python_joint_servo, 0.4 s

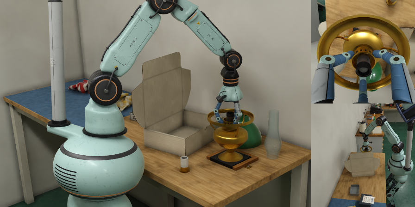R joints 39 27 107 6 41 -108, 366 -297 955, 0 0 -100, 43 90 0, 51, tips 0 -33 146, 30 17 146, -30 17 146. Torso joints 298. Base. Camera -1085 -1191 1592, 71 63 -31, 65 -76 -5
arm.servo_j([0.672, 0.473, 1.874, 0.111, 0.712, -1.880])
arm.gripper.move(0.051)
arm.move_thumb(0.000, -0.033, 0.146)
arm.move_index(0.030, 0.017, 0.146)
arm.move_middle(-0.030, 0.017, 0.146)
torso.move(0.298)
base.move(0.000, 0.000, 0.000)

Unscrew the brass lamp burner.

arm.servo_j([0.671, 0.470, 1.871, 0.104, 0.717, -2.766])
arm.gripper.move(0.037)
arm.move_thumb(0.000, -0.007, 0.135)
arm.move_index(-0.004, -0.003, 0.127)
arm.move_middle(0.004, -0.001, 0.127)
